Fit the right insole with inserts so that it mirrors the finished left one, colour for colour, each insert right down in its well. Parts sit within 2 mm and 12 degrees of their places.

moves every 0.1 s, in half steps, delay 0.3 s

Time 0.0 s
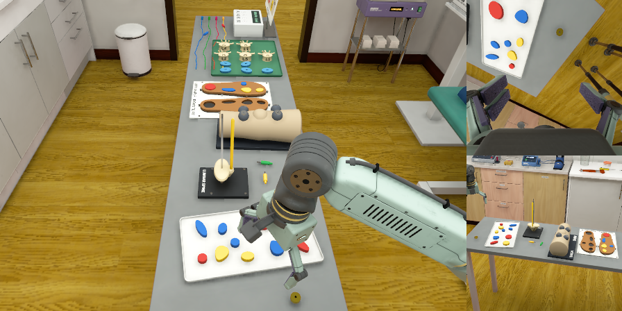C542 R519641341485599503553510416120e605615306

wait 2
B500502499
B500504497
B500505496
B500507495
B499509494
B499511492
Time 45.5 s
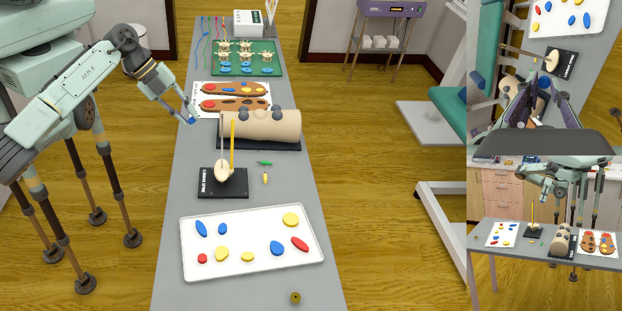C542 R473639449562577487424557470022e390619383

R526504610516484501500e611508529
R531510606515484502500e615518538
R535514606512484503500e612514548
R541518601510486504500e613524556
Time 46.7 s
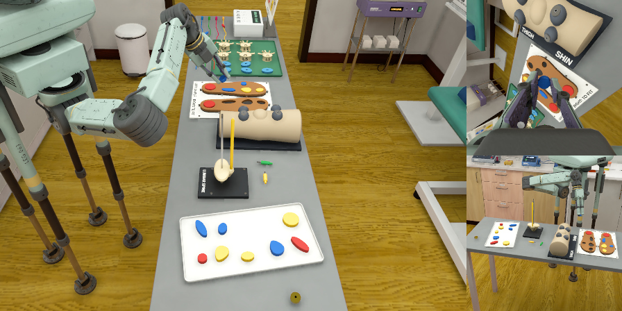C542 R496649515547586521425552459022e453621417

R559578511483496532500
R547578501484498533500e527520559
R531570496486498527500e518514547
R516554493489498521500e514518534
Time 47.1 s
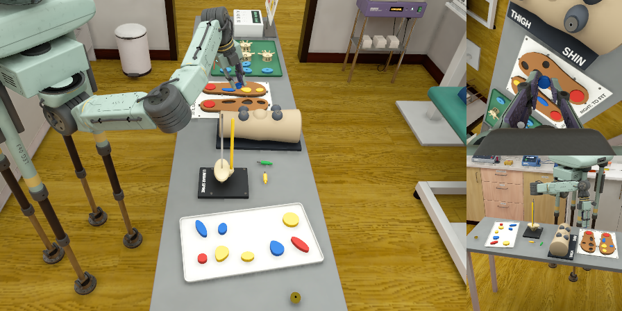C542 R510662525527596512418529451022e464626435

R506542494492500516500
R502528497495500511500
R501516498497500505500
hold
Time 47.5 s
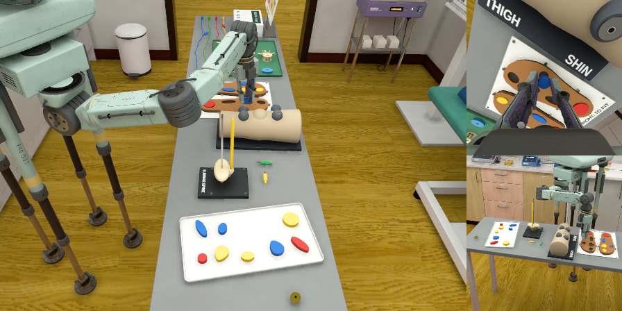C542 R517677525506600502415506447022e469630446

R500502500499500502500
hold
hold
hold
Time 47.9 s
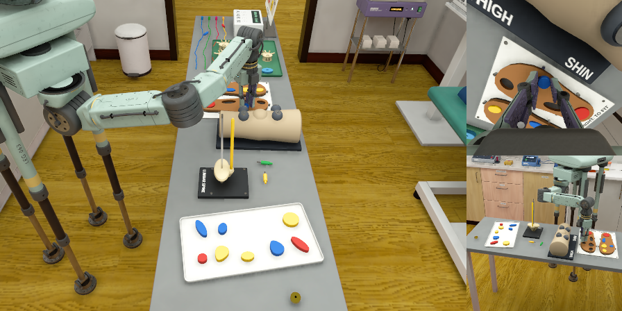C542 R517681525501600500415500447022e470633448

hold
R501502506
R503502511
R503502511
R500500507
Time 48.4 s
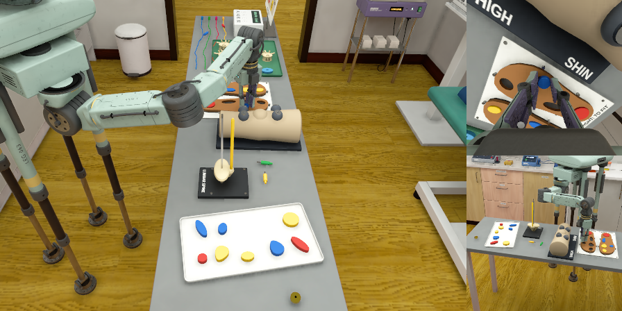C542 R517681525500600500415500447022e470633449

hold
hold
hold
hold
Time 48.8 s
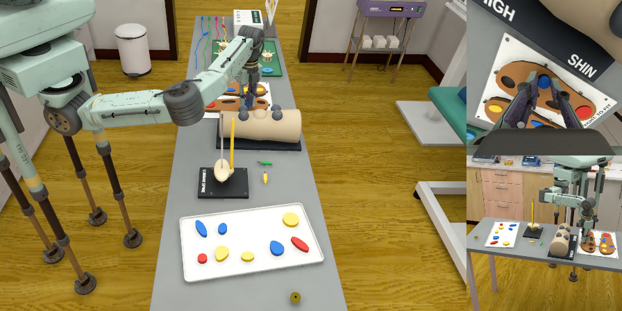C542 R518681527500600500415500447022e471633451

hold
R502506501
R501512503
R499512502
R499510502
R500512500
R500516500
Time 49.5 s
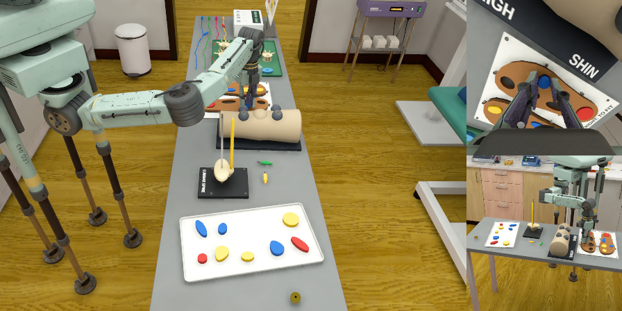C542 R518683527500600500415500447022e471634451

R500516500
R500518500
R501518498
hold
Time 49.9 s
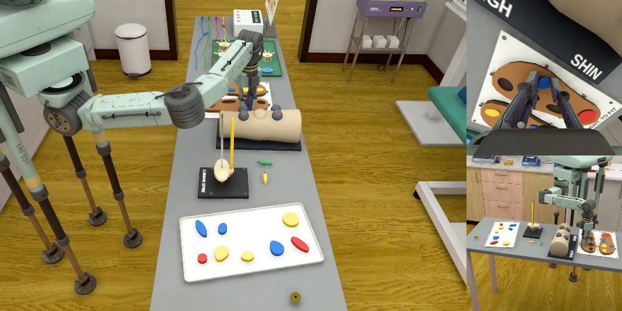C542 R518685527500600500415500447022e471635450

R500512500500500500500
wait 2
R500506500
R500502500500500500510
R500502500500500500505
hold
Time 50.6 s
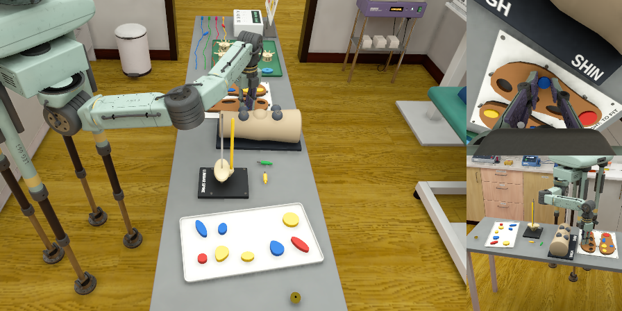C542 R518686527500600500415500447022e471636450

hold
R500500500
R500490500
R500480500500500500485e496482500
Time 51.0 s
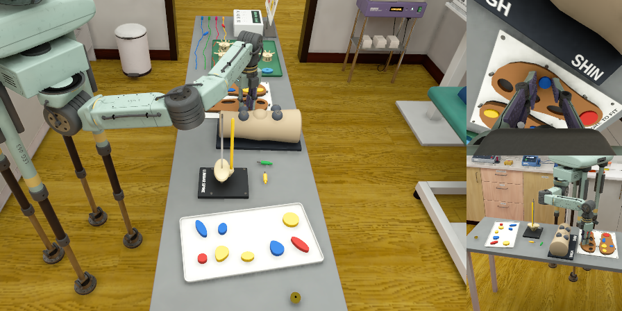C542 R518686527500600500415500447027e471636450

R500482500e496482500
Re498496499
hold
R500502500
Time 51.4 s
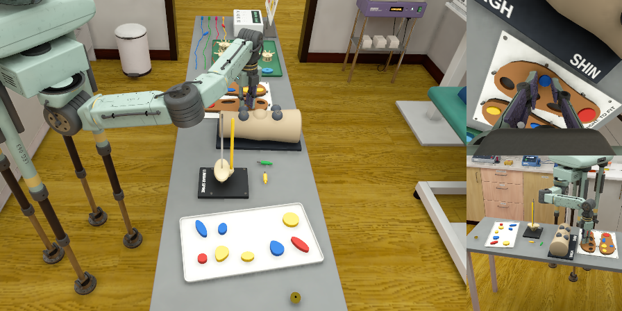C542 R518683527500600500415500447021e471634450

R500506500
R500512500
R500514500
R500514500
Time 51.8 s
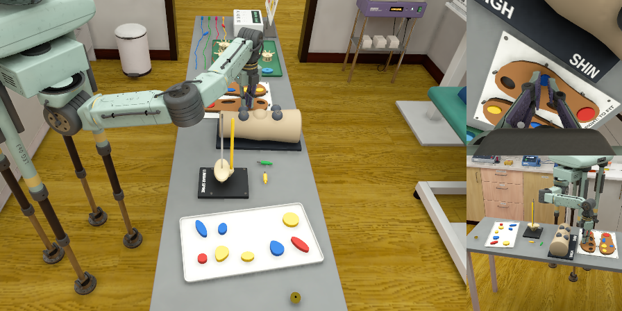C542 R518683527500600500415500447013e471634450

R500516500
R500522500
hold
hold
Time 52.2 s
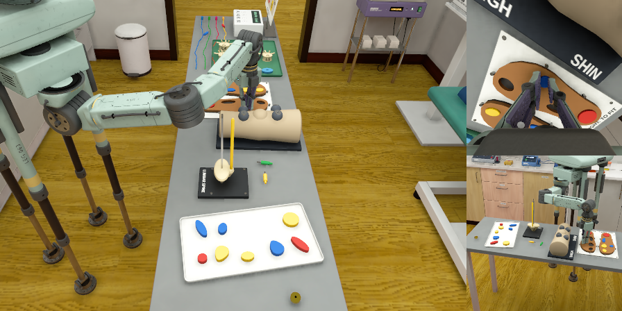C542 R517685527500600500415500447013e471635450

R500508500502500497500
R500496500504498493500
R496476502507498485500
R491452504510500480540e484470464
R482428503512498472540
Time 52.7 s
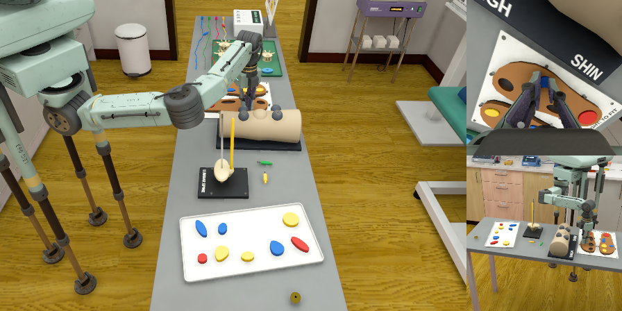C542 R517685527502600501415502447013e471635449

R474418500516496467540
R461416495516496467538
R454414488514494466500e458460434
R446416476511492467500e452460430
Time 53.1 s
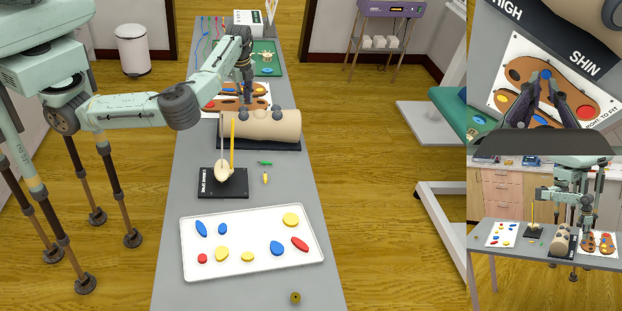C542 R515676527517598507417518447018e468630442

R440420463510492469500e448470425
R437428449508494472500e442480422
R437438438501494475500e439486424
R441448428497492479500e437494431
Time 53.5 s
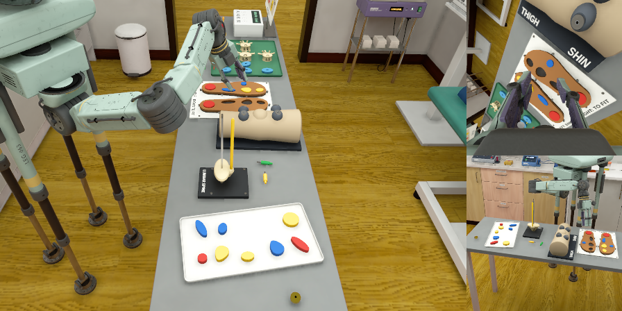C542 R505657525541589519428544446051e459621427

R443454418490494482500
R448466409485496486500
R452474402482494491500
R459482399477496495500
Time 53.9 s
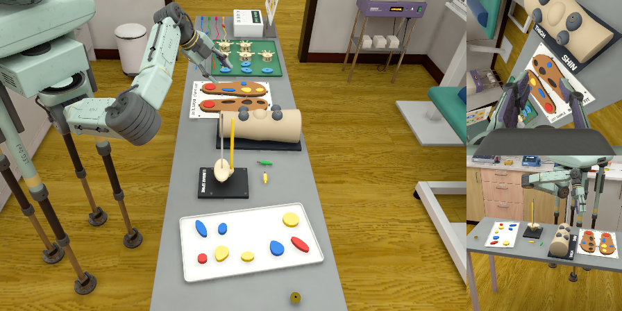C542 R491643512557578524442559444056e445618410

R463488397472498499500e433510449
R466494392471498501500
R471498388470496503500
R478504388467496503500e417514460
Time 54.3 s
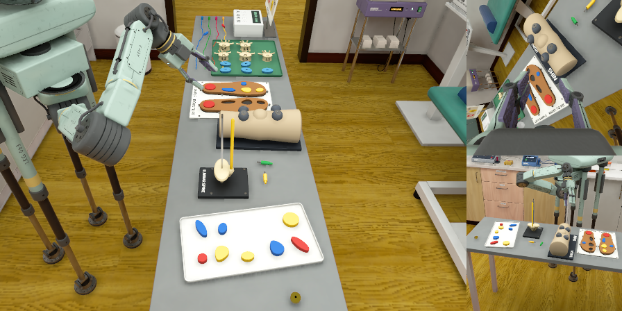C542 R481636491564575516450557435056e431621396

R483510386467498503500e400504464
R488512387467500503500e394500470
R491516389468498506500e400502478
R497522387469498509500e410512482
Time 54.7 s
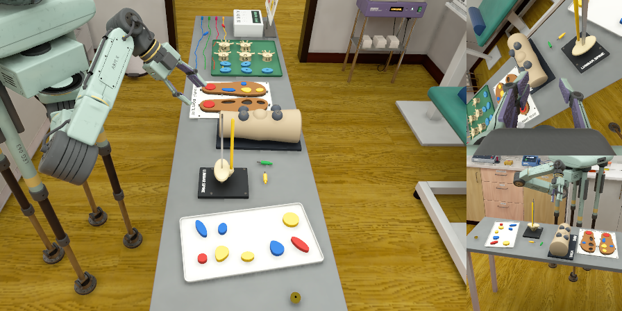C542 R474636467564577501452541422056e414625386

R503524389471498508500e409506491
R509528390473498509500e424512493
R509530390475498513500e448522493
R516534395482496517500e469530493
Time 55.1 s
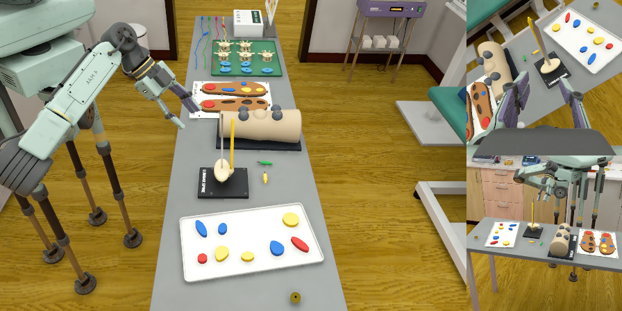C542 R472639442561578484453519414056e393627381

R522538396487496520500e480524495
R527544399492496524500
R531546404496494526500
R536548407502494527500
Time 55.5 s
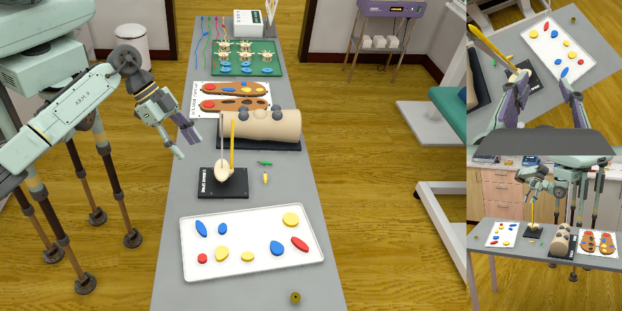C542 R475646419554579472454500411056e380632379

R541550410508494529500
R544556417513494532500e555508499
R548558426518494532500e567506502
R549558436520496529500e575510504
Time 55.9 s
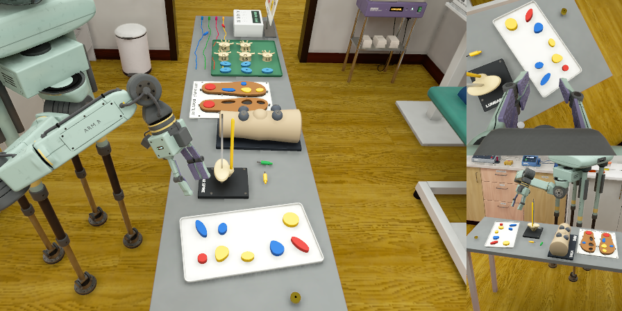C542 R481656397540588472460489409056e381636378

R546560444522496530500e582510508
R539556460519496526500e577498512
R532546475513498520500e562490515
R522534488510500514500e542494512
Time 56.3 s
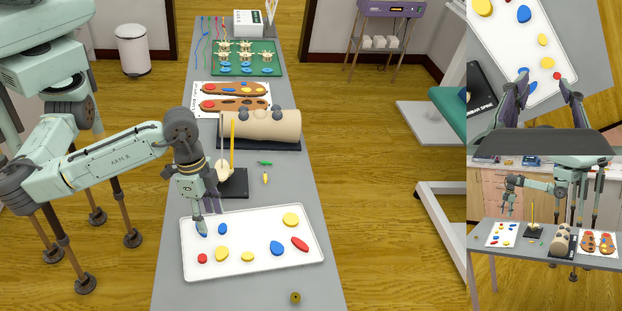C542 R491668380518597486466493406056e395638378

R512524496506500509500
R506516499504500505500
R502508501
R500504500
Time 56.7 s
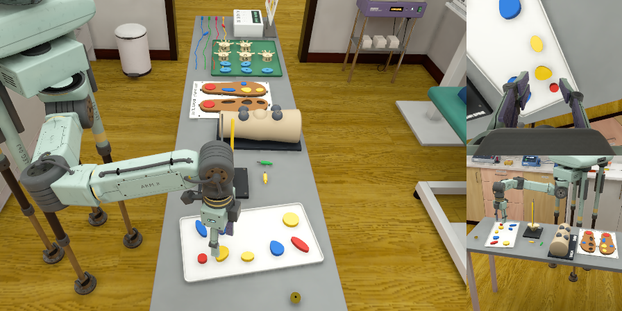C542 R497678374502600498468499405056e408638381

hold
hold
hold
hold
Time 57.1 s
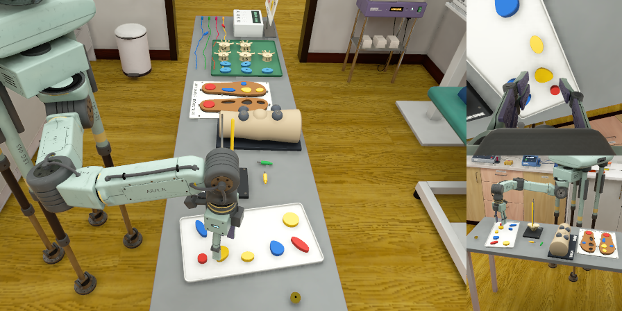C542 R498680373500600500469500405056e410639381

R499508502500504500500
R499520502500506500500
R500528500500506500500
R502530501502504501500
R502526501
